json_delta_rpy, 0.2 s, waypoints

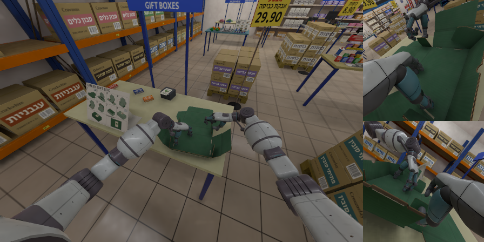R 784 -106 852, 7 50 -86, 10 86 50, 23, tips 27 28 135, 25 89 135, 9 54 93. L 680 69 803, -8 -11 -99, -71 70 -2, 100, tips 21 3 153, 30 -118 155, 6 -116 153. Base. Head 8 45. Camera 163 11 1498, 70 10 -71, 14 -99 0

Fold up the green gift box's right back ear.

{"right": {"position": {"x": 5.0, "y": 27.9, "z": -14.6}, "rotation": {"roll": -3.6, "pitch": 0.5, "yaw": -0.5}, "grip": 0.21, "thumb": {"thumb_x": -1.0, "thumb_y": -3.0, "thumb_z": 1.0}, "index": {"index_x": -0.3, "index_y": 0.9, "index_z": 0.0}, "middle": {"middle_x": 0.0, "middle_y": -0.1, "middle_z": 0.0}}, "left": {"position": {"x": -2.4, "y": 0.3, "z": -13.4}, "rotation": {"roll": 0.0, "pitch": 1.3, "yaw": -0.3}, "grip": 0.83, "thumb": {"thumb_x": -0.3, "thumb_y": -1.5, "thumb_z": 0.3}, "index": {"index_x": -0.1, "index_y": 0.6, "index_z": 0.0}, "middle": {"middle_x": 0.1, "middle_y": -1.6, "middle_z": 1.9}}, "base": {"forward": 0.1, "left": -0.1, "turn_left": 0.0}}
